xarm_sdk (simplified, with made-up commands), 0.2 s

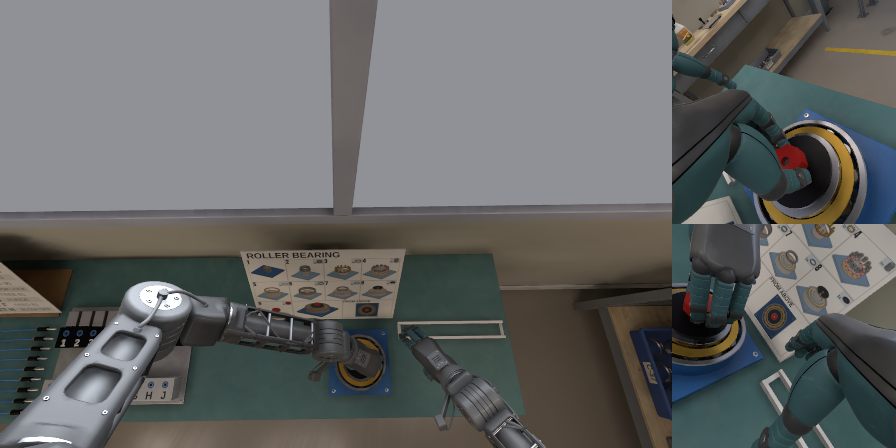R 177 -218 110, 0 1 -100, 85 52 0, 96, tips 15 -14 122, 21 108 123, 4 108 124, -12 109 121. L 157 -70 82, 0 0 -100, 41 91 0, 27, tips 26 -25 124, 19 -68 125, 3 -65 125, -13 -62 122. Base. Head 0 69. Camera 216 0 1000, 36 0 -93, 0 -100 0
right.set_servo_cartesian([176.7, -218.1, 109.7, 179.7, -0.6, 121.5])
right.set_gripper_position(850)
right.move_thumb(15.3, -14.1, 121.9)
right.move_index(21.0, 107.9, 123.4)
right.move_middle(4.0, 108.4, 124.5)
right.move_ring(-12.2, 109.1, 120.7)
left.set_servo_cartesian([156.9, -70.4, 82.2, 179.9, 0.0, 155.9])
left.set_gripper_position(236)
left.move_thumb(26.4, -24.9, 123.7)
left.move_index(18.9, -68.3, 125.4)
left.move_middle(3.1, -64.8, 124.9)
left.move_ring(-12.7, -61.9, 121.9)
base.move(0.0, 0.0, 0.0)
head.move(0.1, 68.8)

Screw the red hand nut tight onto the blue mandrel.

right.set_servo_cartesian([177.6, -218.5, 109.9, 179.7, -0.6, 121.5])
right.move_thumb(15.4, -14.2, 121.8)
right.move_index(20.9, 107.8, 123.1)
right.move_ring(-12.1, 109.1, 120.8)
left.set_servo_cartesian([159.8, -72.4, 85.1, 179.9, 0.3, 154.9])
left.set_gripper_position(247)
left.move_thumb(26.5, -22.9, 123.7)
left.move_index(18.9, -70.3, 125.4)
left.move_middle(3.1, -66.8, 124.9)
left.move_ring(-12.7, -63.9, 121.9)
base.move(0.0, -0.1, 0.0)
